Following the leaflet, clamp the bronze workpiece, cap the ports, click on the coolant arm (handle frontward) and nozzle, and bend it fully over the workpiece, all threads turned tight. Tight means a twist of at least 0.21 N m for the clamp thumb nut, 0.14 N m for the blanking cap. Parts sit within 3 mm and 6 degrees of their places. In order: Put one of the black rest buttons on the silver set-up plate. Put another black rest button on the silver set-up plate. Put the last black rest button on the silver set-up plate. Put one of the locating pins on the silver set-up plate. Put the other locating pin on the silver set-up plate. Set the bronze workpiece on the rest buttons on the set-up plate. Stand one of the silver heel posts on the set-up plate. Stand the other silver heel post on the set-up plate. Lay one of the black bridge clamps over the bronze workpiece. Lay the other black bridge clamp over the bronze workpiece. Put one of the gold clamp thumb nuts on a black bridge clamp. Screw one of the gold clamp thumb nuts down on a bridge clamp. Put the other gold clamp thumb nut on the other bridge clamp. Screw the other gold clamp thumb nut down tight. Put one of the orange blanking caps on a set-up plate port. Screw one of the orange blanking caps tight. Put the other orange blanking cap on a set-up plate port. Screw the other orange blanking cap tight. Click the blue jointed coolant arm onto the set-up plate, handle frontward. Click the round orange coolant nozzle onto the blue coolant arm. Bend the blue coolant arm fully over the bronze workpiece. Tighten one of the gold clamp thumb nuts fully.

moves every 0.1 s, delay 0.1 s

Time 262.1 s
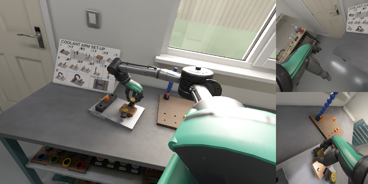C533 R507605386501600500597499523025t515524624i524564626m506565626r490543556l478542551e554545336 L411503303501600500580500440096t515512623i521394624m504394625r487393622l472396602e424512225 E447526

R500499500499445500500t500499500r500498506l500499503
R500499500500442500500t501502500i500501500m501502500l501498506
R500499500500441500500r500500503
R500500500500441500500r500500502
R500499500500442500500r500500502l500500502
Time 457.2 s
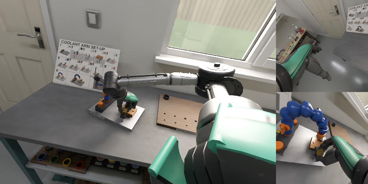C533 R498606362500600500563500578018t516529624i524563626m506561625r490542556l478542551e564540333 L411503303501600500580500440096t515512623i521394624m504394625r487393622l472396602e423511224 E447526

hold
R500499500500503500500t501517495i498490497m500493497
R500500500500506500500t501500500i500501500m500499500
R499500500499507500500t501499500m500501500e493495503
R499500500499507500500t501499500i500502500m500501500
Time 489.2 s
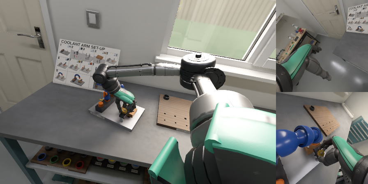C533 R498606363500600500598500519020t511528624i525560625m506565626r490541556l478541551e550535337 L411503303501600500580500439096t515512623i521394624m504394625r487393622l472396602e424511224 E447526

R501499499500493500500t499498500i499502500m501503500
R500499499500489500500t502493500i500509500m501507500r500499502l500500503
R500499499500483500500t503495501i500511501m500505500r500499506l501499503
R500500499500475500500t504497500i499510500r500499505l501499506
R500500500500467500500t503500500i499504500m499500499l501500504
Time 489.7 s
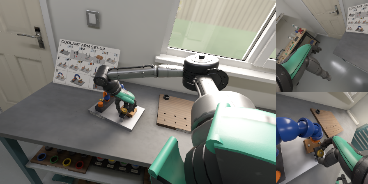C533 R498606363500600500593500536033t511522624i525568625m507572626r490540558l478540553e553536336 L411503303501600500580500440096t515512623i521394624m504394625r487393622l472396602e424511224 E447526

R500500500500466500500t502501500i499500500r500501504l500500502
R500499500500471500500l500500502
R500499500500480500500r500501503
R500499499500490500500r500500502
R500500499l500500501
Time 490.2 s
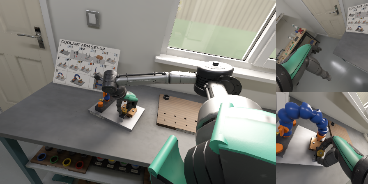C533 R498606362500600499564500576035t514522624i523572625m506572625r490541565l478540558e563539333 L411503303501600500580500439096t515512623i521394624m504394625r487393622l472396602e423511224 E447526

Rl500500501
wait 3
Rl501499501
hold
hold
R500499500501499500500t501504500i500495500m500495500
hold
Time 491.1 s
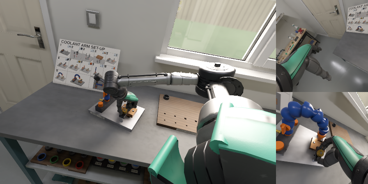C533 R498606362500600500562500578035t514522624i523572625m506572625r490540566l479539560e564539333 L411503303501600500580500440096t515512623i521394624m504394625r487393622l472396602e424511224 E447526

Ri500495500m500495500
Rt500503500i500495500m500495500
R500499500500499500500t500503500i500495500m500495500
Rt500503500i500495500m500495500
Rt500498500i500499500m500495500
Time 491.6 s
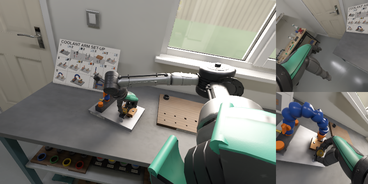C533 R498606362500600500561500579023t515526624i524564626m506564625r490540566l479539560e564540333 L411503303501600500580500440096t515512623i521394624m504394625r487393622l472396602e424511224 E447526

R500500500500501500500t501514496i499493497m500494497r500500499l500501499
R500500500500506500500t503530489i498486494m499488493r500500497l500500497
R500500499500512500500t505541481i497480492m499482490l501500497e489492505
R500499500500519500500m499483491r500500497l501500497
R500499500500523500500m499483492r500500497l501501497
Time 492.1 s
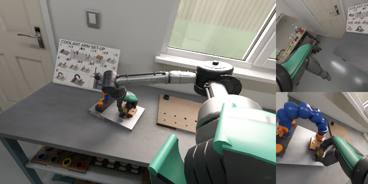C533 R498606362500600500569500572018t513529623i524562625m507561624r490540563l479539557e562538334 L411503303501600500580500440096t515512623i521394624m504394625r487393622l472396602e424511224 E447526

R500499500500526500500t508538482m498482491
R500499500500526500500t511538482r500500497l500500498
R501499499500526500500t514538482m499481490r500500497l500500498
R501499499500526500500
R501499499500523501500t518538482m498480489r500501497l500501498
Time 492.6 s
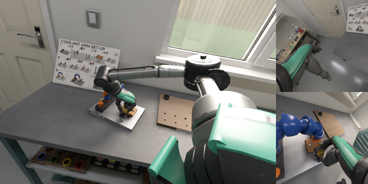C533 R498606363501600501594499535016t505530622i524559624m508563625r490540559l479540553e553536336 L411503303501600500580500439096t515512623i521394624m504394625r487393622l472396602e424511224 E447526

R500499499500518501500
R500499499499510500500t522538482m497478489
Rt523537482i496483493m503485493r499501499l500501499
Rt523537482i496482492m505487495
R501499500500501501500
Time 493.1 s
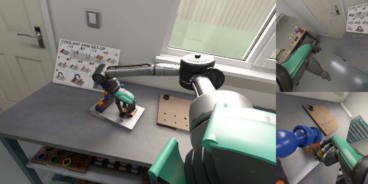C533 R498606362501600500599499516013t505531622i525560625m501559623r490541557l478541552e550536337 L411503303501600500580500440096t515512623i521394624m504394625r487393622l472396602e424511224 E447526

R501499500t523537481i495480491m503485492r500502499
hold
Ri493479490
R501499501500500500500t505521493i496489496m501491496r499500500
R501499501500497500500t491501499i501499500m500499500r500499500
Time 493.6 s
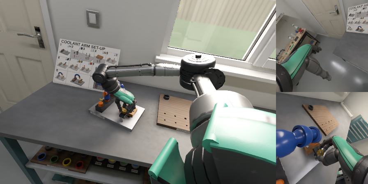C533 R498606362500600500599500516016t517530623i524562625m504561624r490543556l478541551e550536337 L411503303501600500580500440096t515512623i521394624m504394625r487393622l472396602e424511224 E447526

R501500501500495500500t492500499i503499500m500500499
R501500501500494500500t493499499i501501500m500501500
R501500501500493500500t496500499i500502500m500501500
R500500500500493500500t498499499i500503499m500502500
R500500500500489500500t502494500i500508500m501509500r500500503l500500502e504497499
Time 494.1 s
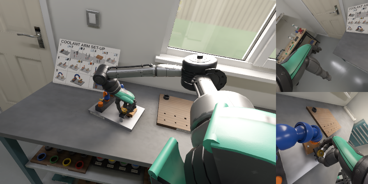C533 R498606363500600500597500525021t509527623i527563625m504563625r490542556l478541551e551536337 L411503303501600500580500439096t515512623i521394624m504394625r487393622l472396602e424511224 E447526

R500499500500483500500t505494501i498508500m501511500r500499503l500499503
R500499500500475500500t506495502m502510501r500498507l501498506
R500500499500468500500t504499501i498502500m502502500l501498505
R501499499501467500500r500500504l500500503
R501499499501471500500i499500500r500500503l500500502
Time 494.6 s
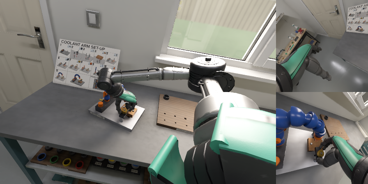C533 R498606363500600500579500561036t514521624i525571625m506573625r490540563l479539557e557537335 L411503303501600500580500440096t515512623i521394624m504394625r487393622l472396602e424511224 E447526

R500500499500480500500t501501500m500499500l500500502
R500500500500490500500r500500502
hold
Rr500500501
R500500500500500500500
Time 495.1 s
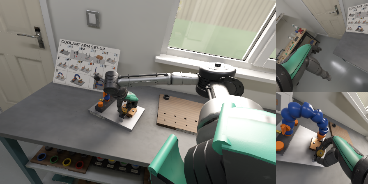C533 R498606362500600500562500578034t515522624i524571625m506572625r490540566l478539559e564539333 L411503303501600500580500440096t515512623i521394624m504394625r487393622l472396602e424511224 E447526

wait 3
Rt500504500i500496500m500496500
R500499499
Rt500504500i500496500m500496500
R500499499500499500500t500504500i500496500m500496500
Ri500496500m500496500
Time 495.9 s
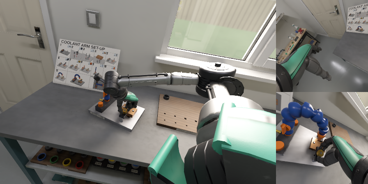C533 R498606362500600500562500578026t515526624i524567625m506568625r490540566l478539559e564539333 L411503303501600500580500440096t515512623i521394624m504394625r487393622l472396602e424511224 E447526

R500500500t500499500i500496500m500496500
Ri500496500m500496500
Ri500501500m500496500
R500500499500505500500t500502500i500499500m501500500
R499500499500512500500t501517496i499493498m500494497r500500498l500500499
R499500500500519500500t503529490i498486495m499488494r500500497l501500497
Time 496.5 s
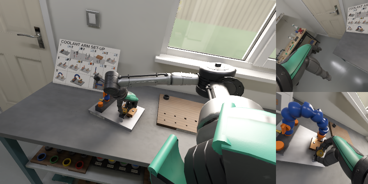C533 R498606362500600500563500578023t515525624i524564625m506563625r490540566l478539559e564539333 L411503303500600500580500440096t515512623i521394624m504394625r487393622l472396602e423511224 E447526

R499500500500524500500t503525492i498488496m499489495e479490507
R500499500500526500500t505527490i498486495m499487494r500500497
R500499500500526500500t508530488i497485495m500485493r500500497l501500498
R501499500500526500500t510534485i497484494m499483492l500500498
R501499499500526500500t513537482i496483493m499481490r500500497l500500498
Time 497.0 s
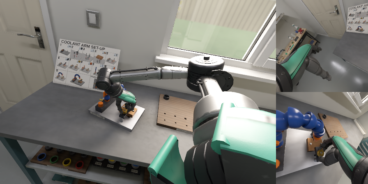C533 R498606362500600500588500547017t509530623i525561625m506563625r490540562l479539556e555536336 L411503303501600500580500440096t515512623i521394624m504394625r487393622l472396602e424511224 E447526

R501499499500523500500t516537482m499480490r500500497l500500498
R500499499500518500500t518537483l500501498
R500499500500510500500t519535483i496483492r500501498l500501498
hold
Rt521536482i496482492m496480490r500501498l500501498
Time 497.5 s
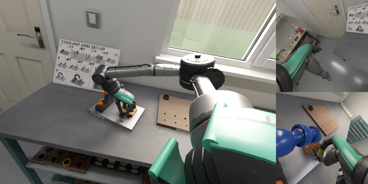C533 R498606362501600501599499516015t505531622i525561625m509563624r490540558l479540553e549536337 L411503303500600500580500440096t515512623i521394624m504394625r487393622l472396602e424511224 E447526

hold
hold
R500499501500499501500t512519494i497490497m498490496
R500498501500497501500t500499500i499500500m501500500r500500501l500499501
R500499500500496500500t500499500i499501500m501501500
R500499500500496500500t500499500i499502500m501501500
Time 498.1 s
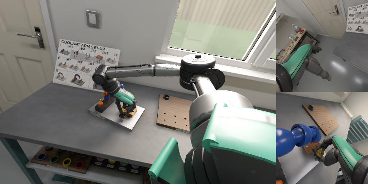C533 R498606362500600500599500517017t506530623i526562625m509563625r491541557l478541551e550536337 L411503303501600500580500440096t515512623i521394624m504394625r487393622l472396602e424511224 E447526

R500499499500496500500t501499500i500502500m500501500
R500499500500495500500t501498500i500502500m500502500
R500497500500490500500t504491501i500509500m499508500r500500502l500500502
R500495500500485500500t508484501i499515500m500516499r500498503l501499505
R501492499500482500500t507483501i499518500m498518500r500499506
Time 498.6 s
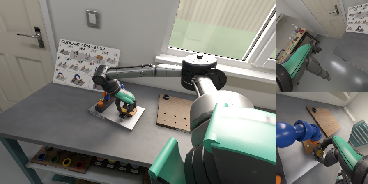C533 R498605362501600500596499527026t507526623i526567625m510567625r491541558l478540552e552536337 L411503303501600500580500440096t515512623i521394624m504394625r487393622l472396602e424511224 E447526

R501491499500481500500t505483500i499518500m498518500l500500502e513498497
R502490499500480500500t502484500i499518500m497516500l500500502e517499495
R503490499500480500500t501483500i499518500m498517500r500500502e518501495
R505490498500480500500t501482499i499515499m499517500r499500502l501499503
R506491497500480500500l500500502
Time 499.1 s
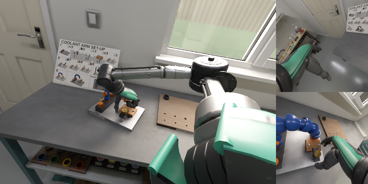C533 R498601362500600500582500557080t514500624i524596625m507595625r491540564l479539557e559536335 L411504303501600500580500439096t515512623i521394624m504394625r487393622l472396602e424511224 E447526

R507490497500481500500i500505499m500506500
R509490496500481499500r500501501
R511490496500484499500
R514489496500486500500
R518486495500486500500
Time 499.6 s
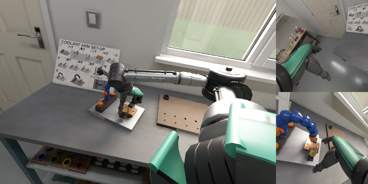C533 R502597360501600500559499581096t515487623i524606624m506606625r490540566l478539559e571541330 L411504303501600500580500440096t515512623i521394624m504394625r487393622l472396602e424511224 E447526

R523483494500483500500
R526480494500481500500
R527480494500480500500
R527480493500479499500
R526481493500479499500
